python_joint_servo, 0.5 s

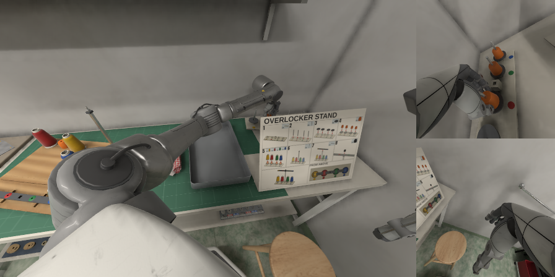R joints 133 59 -93 134 -68 102 -31, 350 -162 322, 0 0 -100, 54 -84 0, 104, tips 9 -10 133, 25 112 135, 7 113 135, -11 113 131. L joints 65 27 -37 54 52 -63 5, 877 196 69, 1 0 -100, -92 38 -1, 29, tips 14 -25 134, 26 -71 135, 7 -71 135, -11 -46 60. Torso joints 650. Base. Camera 120 51 552, 56 45 -70, 62 -78 0
right.servo_j([2.326, 1.034, -1.619, 2.340, -1.193, 1.775, -0.539])
right.gripper.move(0.104)
right.move_thumb(0.009, -0.010, 0.133)
right.move_index(0.025, 0.112, 0.135)
right.move_middle(0.007, 0.113, 0.135)
right.move_ring(-0.011, 0.113, 0.131)
left.servo_j([1.129, 0.474, -0.646, 0.949, 0.900, -1.096, 0.093])
left.gripper.move(0.029)
left.move_thumb(0.014, -0.025, 0.134)
left.move_index(0.026, -0.071, 0.135)
left.move_middle(0.007, -0.071, 0.135)
left.move_ring(-0.011, -0.046, 0.060)
torso.move(0.650)
base.move(0.000, 0.000, 0.000)

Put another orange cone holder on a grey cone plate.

left.servo_j([1.126, 0.473, -0.646, 0.946, 0.898, -1.091, 0.091])
left.gripper.move(0.035)
left.move_thumb(0.014, -0.022, 0.134)
left.move_index(0.026, -0.075, 0.136)
left.move_middle(0.007, -0.075, 0.135)
left.move_ring(-0.011, -0.045, 0.061)
